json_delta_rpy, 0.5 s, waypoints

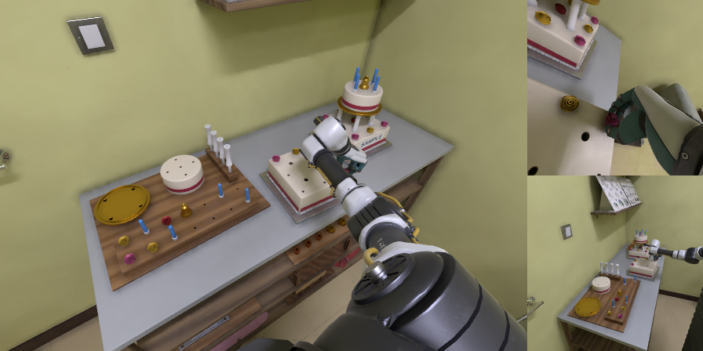R 355 -698 112, 0 -1 -100, -39 -92 2, 20, tips 15 28 125, 24 63 125, 6 61 126, -10 43 56, -22 42 51. Base. Head -41 44. Camera 53 -60 717, 54 -47 -70, -66 -76 0

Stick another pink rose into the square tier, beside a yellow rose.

{"arm": {"position": {"x": 0.2, "y": 0.2, "z": -0.5}, "rotation": {"roll": 0.7, "pitch": 0.0, "yaw": 0.0}, "grip": 0.40, "thumb": {"thumb_x": 0.0, "thumb_y": -7.9, "thumb_z": 0.1}, "index": {"index_x": 0.2, "index_y": 9.0, "index_z": 0.2}, "middle": {"middle_x": 0.0, "middle_y": 11.4, "middle_z": 0.1}, "ring": {"ring_x": 0.0, "ring_y": -2.6, "ring_z": 4.2}, "little": {"little_x": 0.5, "little_y": -2.6, "little_z": 4.1}}, "base": {"forward": 0.2, "left": -0.5, "turn_left": 0.0}, "head": {"pan": 0.8, "tilt": -0.3}}
